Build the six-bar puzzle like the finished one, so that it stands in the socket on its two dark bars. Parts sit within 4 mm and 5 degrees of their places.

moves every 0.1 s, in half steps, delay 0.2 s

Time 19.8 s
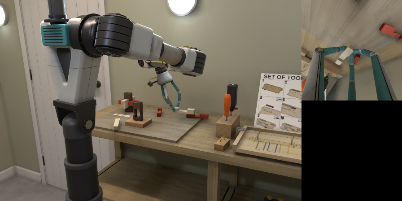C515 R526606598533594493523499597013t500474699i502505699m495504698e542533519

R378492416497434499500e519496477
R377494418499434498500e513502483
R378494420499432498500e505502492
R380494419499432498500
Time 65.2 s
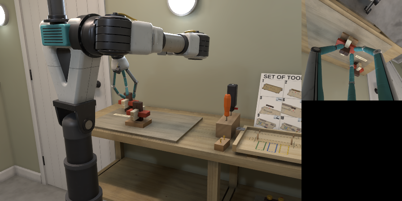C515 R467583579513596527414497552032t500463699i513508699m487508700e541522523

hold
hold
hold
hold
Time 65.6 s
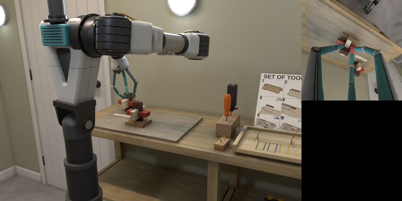C515 R467583579513596527414497552032t500463699i513508699m487508700e541522523

done
